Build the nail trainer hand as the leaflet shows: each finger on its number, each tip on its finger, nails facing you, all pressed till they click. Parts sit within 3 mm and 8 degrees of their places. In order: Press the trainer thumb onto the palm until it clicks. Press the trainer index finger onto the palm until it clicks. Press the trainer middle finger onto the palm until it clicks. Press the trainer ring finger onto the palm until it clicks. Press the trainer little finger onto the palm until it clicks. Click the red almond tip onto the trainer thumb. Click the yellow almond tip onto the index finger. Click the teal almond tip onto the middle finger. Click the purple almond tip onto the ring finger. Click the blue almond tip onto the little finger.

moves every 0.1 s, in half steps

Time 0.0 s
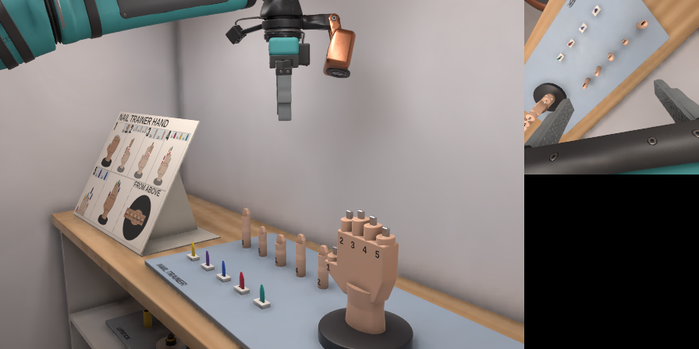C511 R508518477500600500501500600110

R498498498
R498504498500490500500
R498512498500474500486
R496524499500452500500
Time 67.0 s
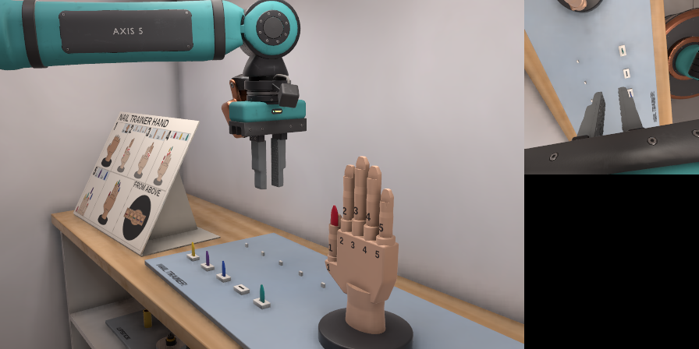C511 R499543448500600500416500446020

R417552591
R417554591507500503500
R419558588
R419560588507500503500
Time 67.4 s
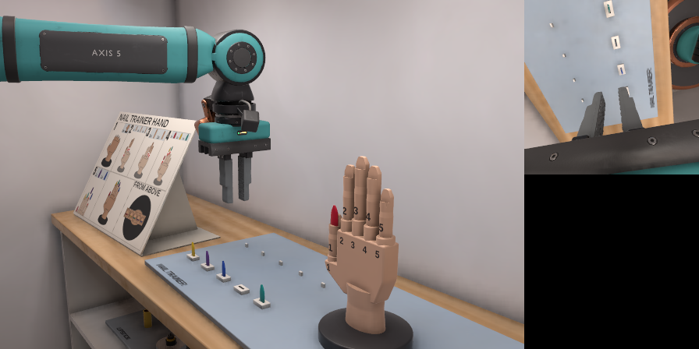C511 R487551462498600502416500446020

R421564588507500503500
R421566586
R424566583505500503500
R432562574
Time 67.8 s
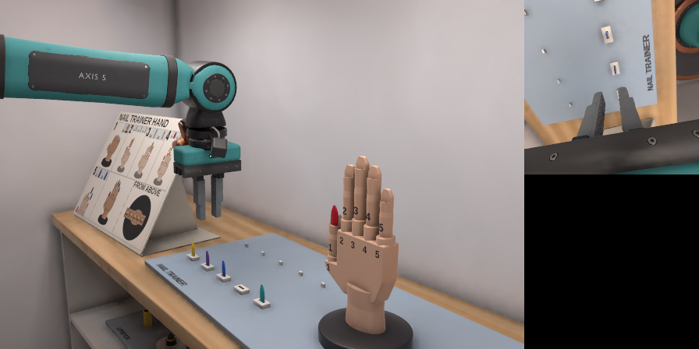C511 R472564479497600505416500446020

R444558561
R461548540
R476538523
R490522510
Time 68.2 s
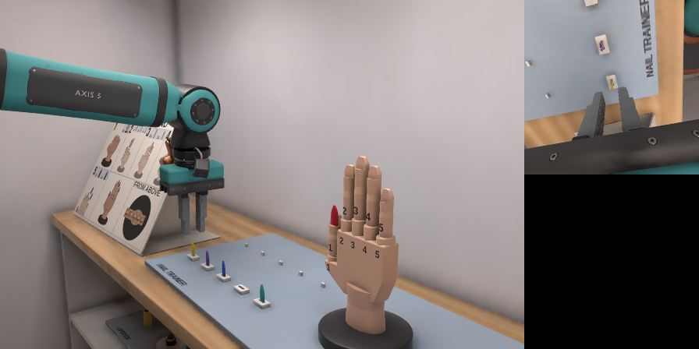C511 R464572487496600505416500446020

hold
hold
hold
R498512498
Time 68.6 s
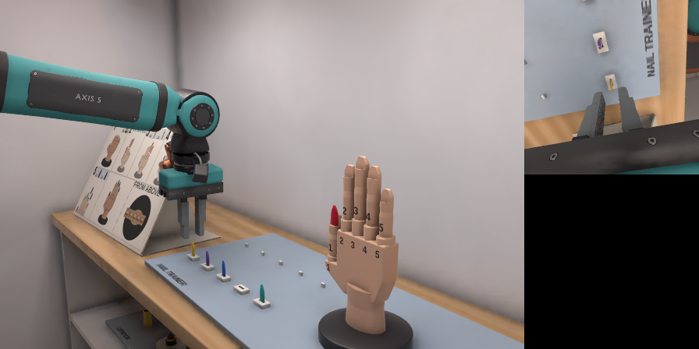C511 R464575487496600506416500446020

R498526498
R498532498
R498524498
R498514498
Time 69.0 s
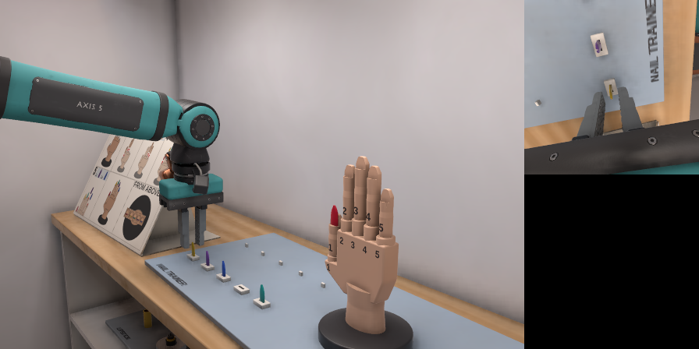C511 R464580487496600506416500446020

hold
hold
R500498500500500500480
hold
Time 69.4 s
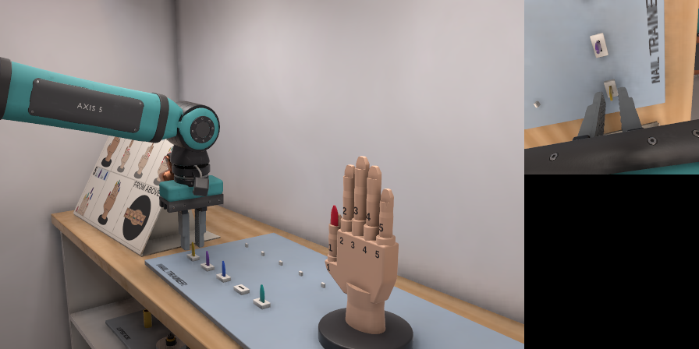C511 R464580487496600506416500446007

hold
hold
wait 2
R498476498
R501452494
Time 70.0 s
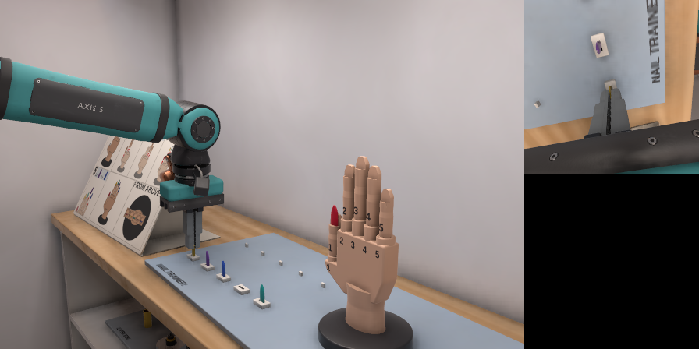C511 R464579487496600506416500446002

R514424479
R529412460
R546408441
R558412428
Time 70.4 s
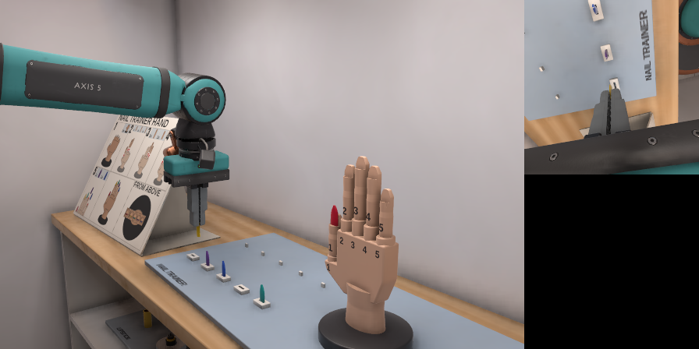C511 R467567483496600507416500446002

R564418419
R569422414
R569426412
R570428409
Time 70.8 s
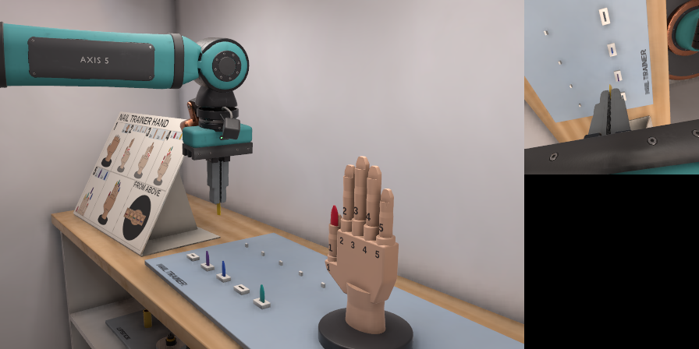C511 R480552467496600507416500446002

R572432409
R574432407
R574436407
R574436407
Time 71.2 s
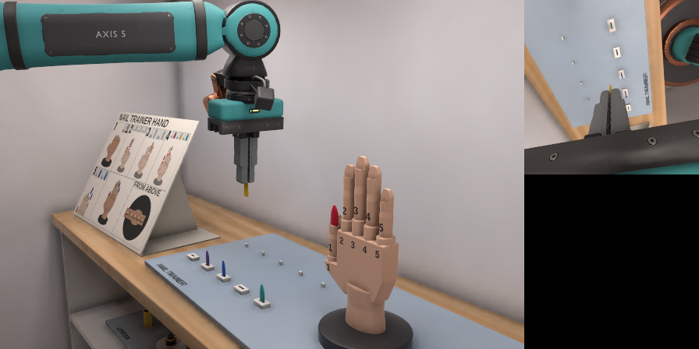C511 R493540452496600507416500446002

R576438406
R578440406
R578442406
R578444406
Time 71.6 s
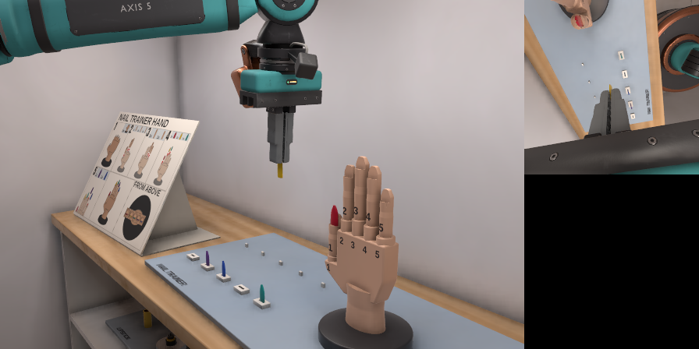C511 R506529436496600507416500446002

R578446406
R577452410
R569460422
R558472438
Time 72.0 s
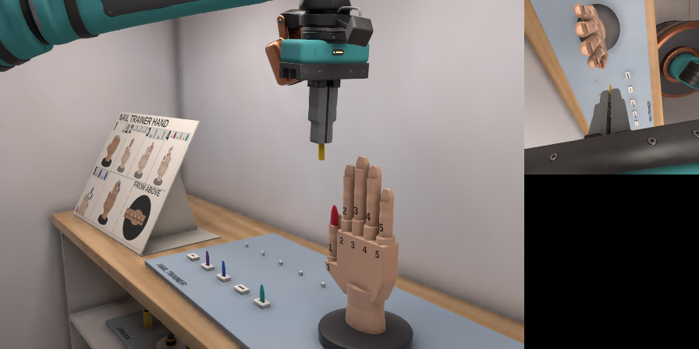C511 R520521420496600507416500446002

R542488462
R529502480
R513508493
R506504499
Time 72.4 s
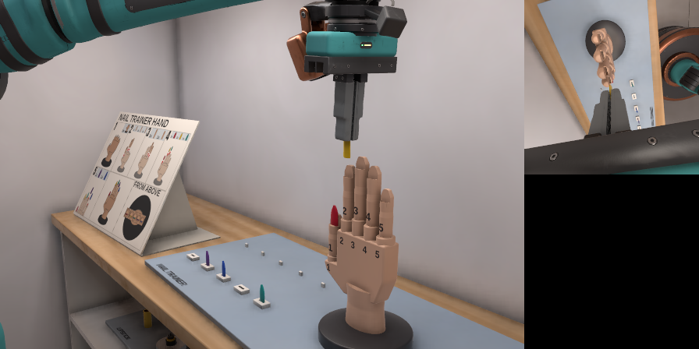C511 R526520415496600506416500446002

hold
hold
R498510500
R498520500
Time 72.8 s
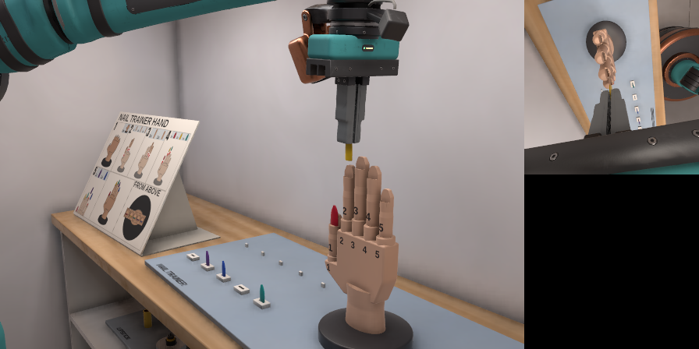C511 R526521415496600506416500446002

R498524502
R500522502
R500516502
R498514500
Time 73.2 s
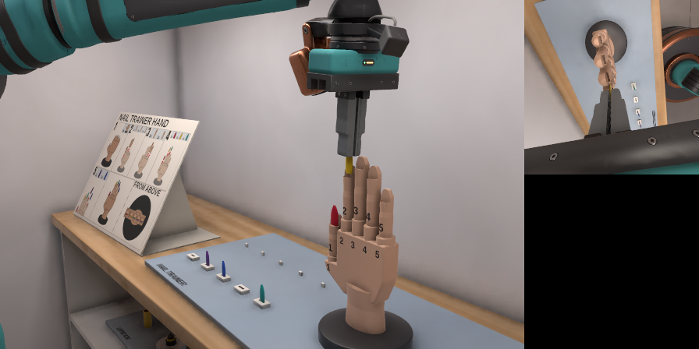C511 R526525415496600506416500446002

R498512500
R498510500
hold
R498502500
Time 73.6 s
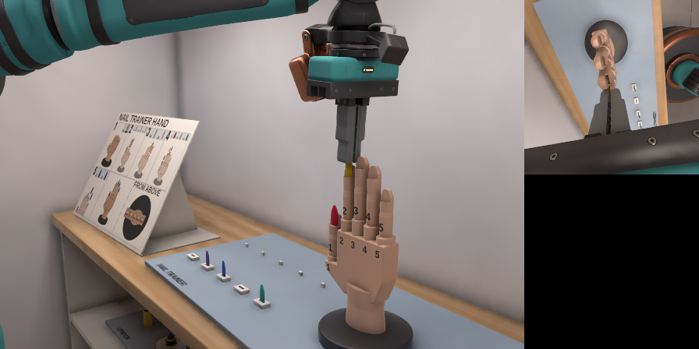C511 R526527415496600506416500446002

hold
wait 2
R498508500
R498516500
R498518500
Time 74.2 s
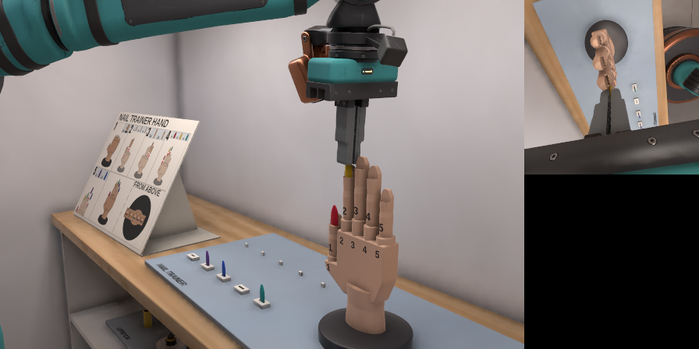C511 R526528415496600506416500446002

hold
R500510500
R500504500
R498498500
R498496500
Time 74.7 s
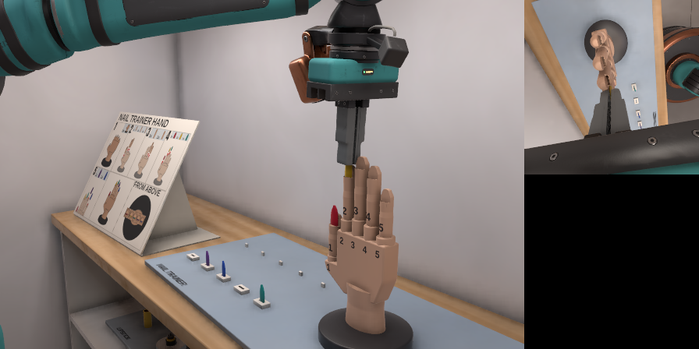C511 R526528415496600506416500446002

hold
hold
R498494500500500498518
hold
hold
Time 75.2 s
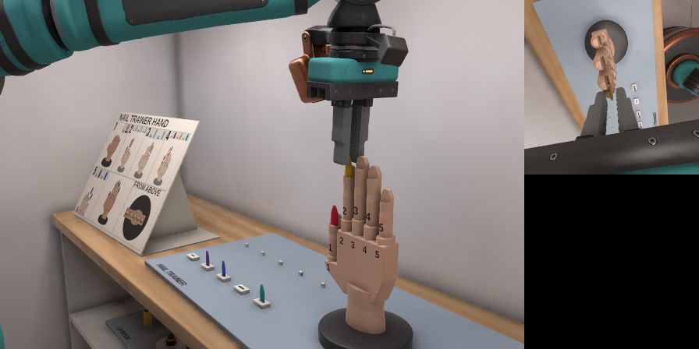C511 R526527415496600506416500446020

hold
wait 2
R496478501
R493460503
R483452509
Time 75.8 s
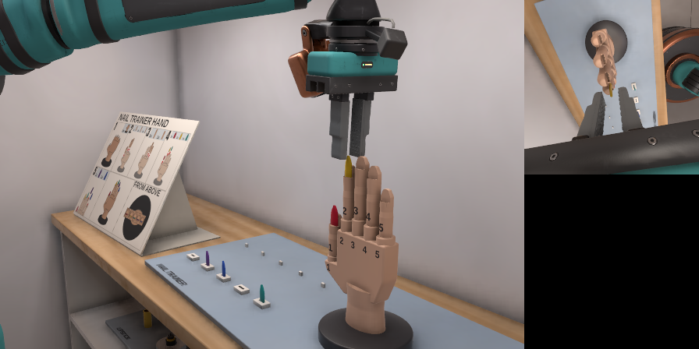C511 R526525415496600506416500446020

R472464515
R458496526498500498500
R447530534496500499500
R438564540495500497500
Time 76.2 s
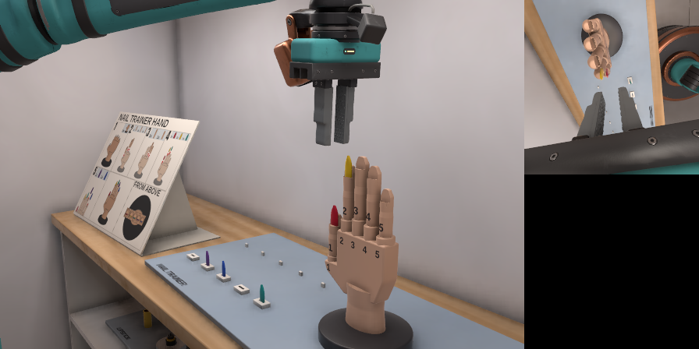C511 R520523419497600505416500446020

R436586540
R436600540497500496500
R440606540498500498500
R444610537496500499500
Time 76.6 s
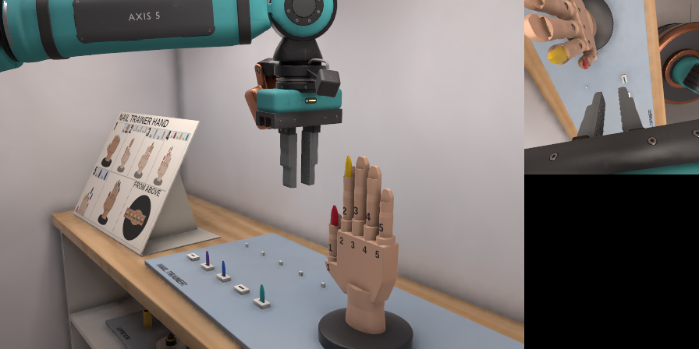C511 R510539426499600502416500447020

R445612535496500499500
R449612532497500496500
R453610529
R460602526500500498500
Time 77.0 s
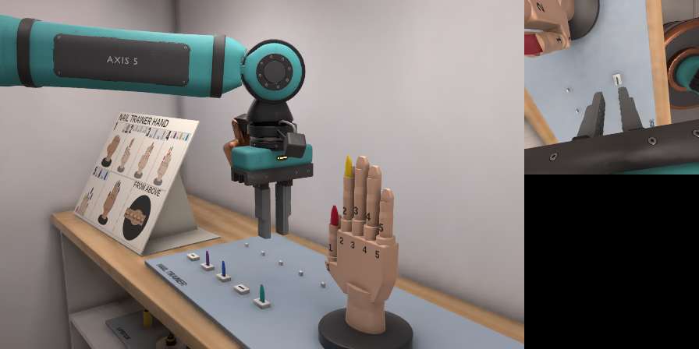C511 R502557432500600500415500447020

R469590520
R480568512
R491546504
R496524501
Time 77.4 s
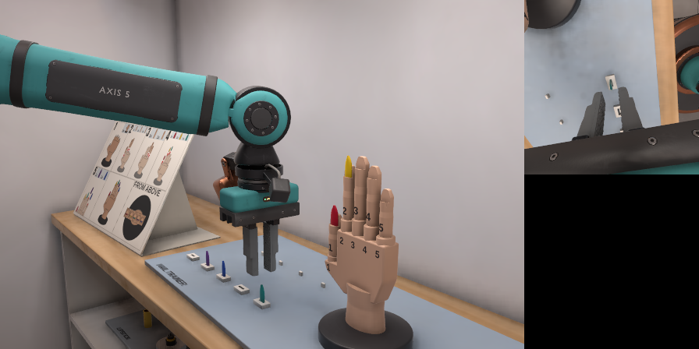C511 R497573435500600500415500447020

R498510500
hold
hold
hold
R498512500
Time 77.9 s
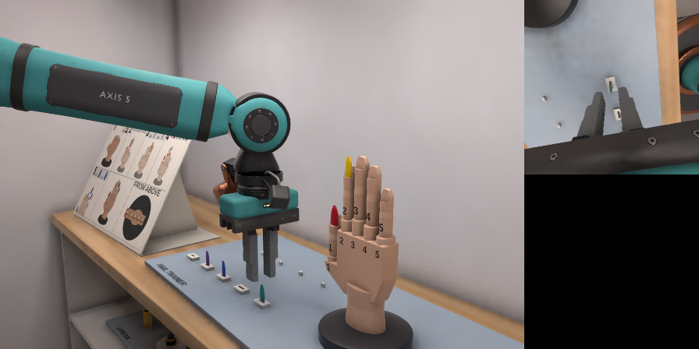C511 R497575435500600500415500447020

R498526500
R498532500
R500524500
R498512500
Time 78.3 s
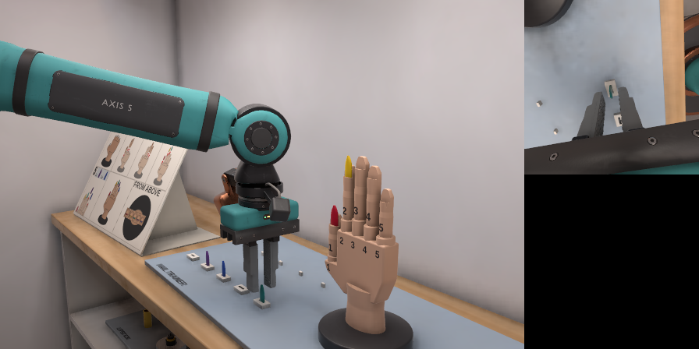C511 R497579435500600500415500447020

hold
hold
R498498498500500500480
hold
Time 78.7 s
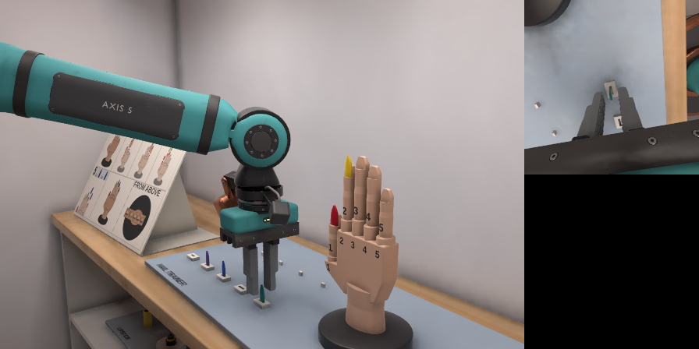C511 R497580435500600500415500447012

hold
hold
hold
hold
R500476500
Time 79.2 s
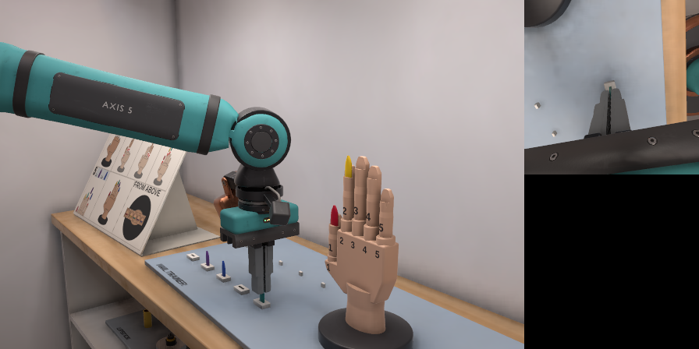C511 R497580435500600500415500447002

R502450498
R512418488
R522398476
R534386463
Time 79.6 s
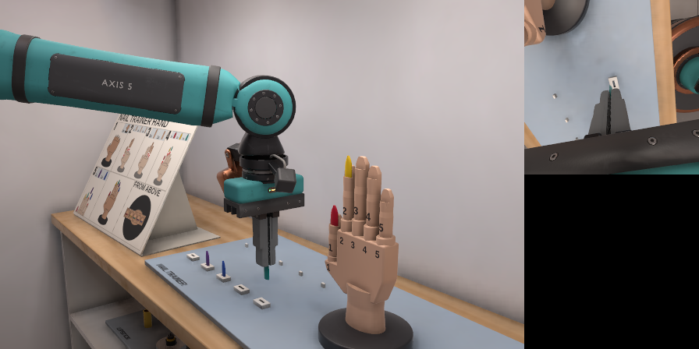C511 R500566432500600500415500447002

R539382458
R544382455
R546384453
R550386452
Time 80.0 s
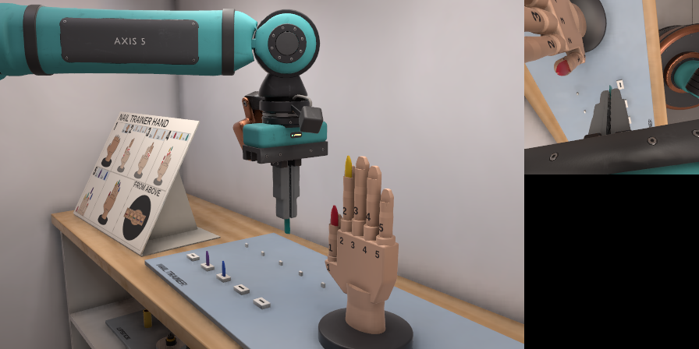C511 R508546425500600500415500447002

R550386450
R554388449
R556390451
R558398452
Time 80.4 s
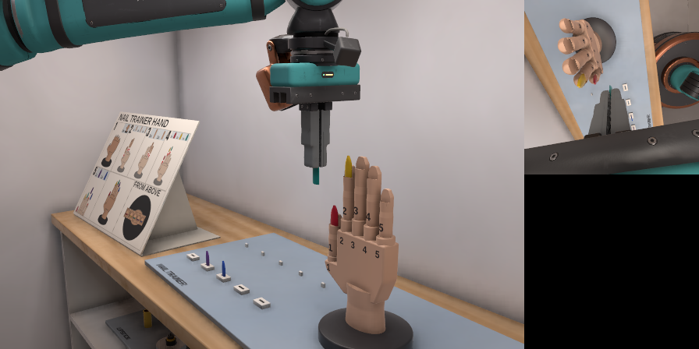C511 R516529417500600500415500447002

R557410457
R552430464
R548454475
R536484487
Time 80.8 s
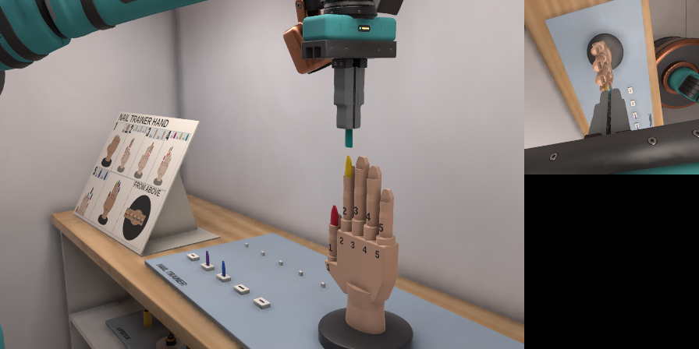C511 R526515410500600500415500447002

R526506497
R513510504
hold
hold
